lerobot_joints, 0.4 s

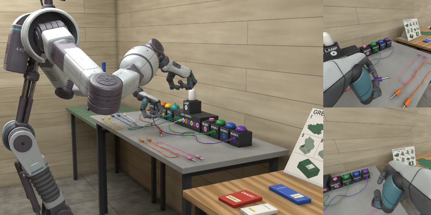R joints 24 65 -9 135 38 -80 93, 585 -340 303, 30 37 -88, 77 -64 0, 10, tips 24 37 133, 26 80 135, 9 54 92. L joints 46 41 -52 112 50 -54 42, 598 7 101, -17 -43 -88, -93 36 0, 0, tips 24 -43 133, 28 -72 134, 9 -56 79. Torso joints 539. Base. Camera -358 -1964 553, 45 88 -17, 89 -46 -1
{"right_j1.pos": 24.4, "right_j2.pos": 65.3, "right_j3.pos": -9.3, "right_j4.pos": 134.8, "right_j5.pos": 38.3, "right_j6.pos": -80.3, "right_j7.pos": 93.2, "right_grip.pos": 9, "right_thumb_x.pos": 24.1, "right_thumb_y.pos": 36.7, "right_thumb_z.pos": 133.1, "right_index_x.pos": 25.9, "right_index_y.pos": 80.1, "right_index_z.pos": 135.1, "right_middle_x.pos": 8.9, "right_middle_y.pos": 54.3, "right_middle_z.pos": 92.3, "left_j1.pos": 46.1, "left_j2.pos": 40.5, "left_j3.pos": -51.6, "left_j4.pos": 112.2, "left_j5.pos": 49.9, "left_j6.pos": -54.0, "left_j7.pos": 42.2, "left_grip.pos": 0, "left_thumb_x.pos": 23.8, "left_thumb_y.pos": -43.3, "left_thumb_z.pos": 132.6, "left_index_x.pos": 27.7, "left_index_y.pos": -71.7, "left_index_z.pos": 134.5, "left_middle_x.pos": 8.8, "left_middle_y.pos": -55.6, "left_middle_z.pos": 78.5, "t1.pos": 539.1, "forward.pos": 0.0, "left.pos": 0.0, "turn_left.pos": 0.0}

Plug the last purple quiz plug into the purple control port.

{"right_j1.pos": 24.4, "right_j2.pos": 65.3, "right_j3.pos": -9.3, "right_j4.pos": 134.8, "right_j5.pos": 38.3, "right_j6.pos": -80.3, "right_j7.pos": 93.2, "right_grip.pos": 8, "right_thumb_x.pos": 24.1, "right_thumb_y.pos": 36.3, "right_thumb_z.pos": 132.9, "right_index_x.pos": 25.3, "right_index_y.pos": 79.7, "right_index_z.pos": 135.0, "right_middle_x.pos": 8.9, "right_middle_y.pos": 54.3, "right_middle_z.pos": 92.4, "left_j1.pos": 46.4, "left_j2.pos": 40.6, "left_j3.pos": -51.4, "left_j4.pos": 112.5, "left_j5.pos": 50.2, "left_j6.pos": -54.3, "left_j7.pos": 42.3, "left_grip.pos": 0, "left_thumb_x.pos": 24.8, "left_thumb_y.pos": -46.0, "left_thumb_z.pos": 131.3, "left_index_x.pos": 28.1, "left_index_y.pos": -68.6, "left_index_z.pos": 133.1, "left_middle_x.pos": 8.8, "left_middle_y.pos": -55.7, "left_middle_z.pos": 78.4, "t1.pos": 539.0, "forward.pos": 0.0, "left.pos": 0.1, "turn_left.pos": 0.0}
